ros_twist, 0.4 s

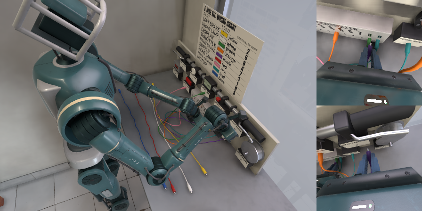R 584 -274 182, 56 1 -83, 1 -100 -1, 11. L 584 -63 60, 57 11 -81, 0 -99 -13, 11. Base. Camera 90 -679 908, 26 67 -70, 93 -36 0

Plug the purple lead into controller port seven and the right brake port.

right_twist: {linear: {x: 0.002, y: 0.007, z: -0.001}, angular: {x: 0.00, y: 0.00, z: 0.00}}
right_gripper: {position: 0.000}
left_twist: {linear: {x: 0.002, y: 0.008, z: -0.002}, angular: {x: 0.00, y: 0.00, z: 0.00}}
left_gripper: {position: 0.000}
cmd_vel: {linear: {x: 0.000, y: 0.000}, angular: {z: 0.000}}
